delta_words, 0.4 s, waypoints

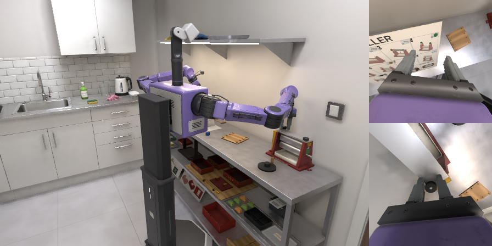R 594 507 1326, 0 100 0, -100 0 5, 33. L 138 395 1796, 58 82 3, 5 0 -100, 72. Base. Camera 691, -1 33 94, 100 2 0

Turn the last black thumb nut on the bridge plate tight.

R right 2 down 1 away 15 tipaway 0 close 33 L down 2 away 3 tipaway 0
